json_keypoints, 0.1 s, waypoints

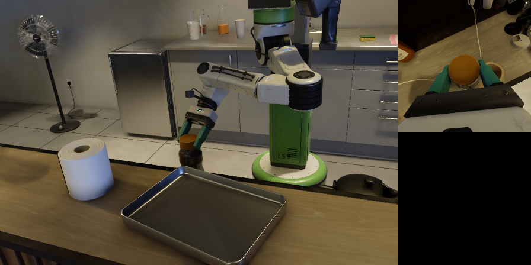R 697 -201 996, 73 -23 -65, -30 -95 0, 64. Camera 1640 271 1528, -82 -38 -43, -38 92 -9
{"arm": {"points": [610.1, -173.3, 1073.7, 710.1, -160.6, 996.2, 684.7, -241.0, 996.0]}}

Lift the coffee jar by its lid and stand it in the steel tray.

{"arm": {"points": [616.4, -169.9, 1117.6, 713.6, -165.1, 1039.9, 693.4, -229.2, 1039.7]}}
